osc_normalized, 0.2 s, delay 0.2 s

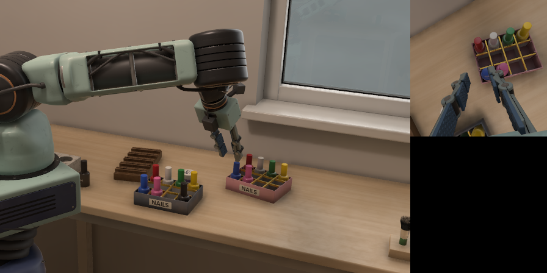R 629 51 112, 49 14 -86, 26 -97 -2, 37. Camera -329 -894 637, 64 69 -34, 75 -66 4

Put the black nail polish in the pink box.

[-0.217, 0.176, 0.005, -0.008, 0.007, 0.010, 0.42]
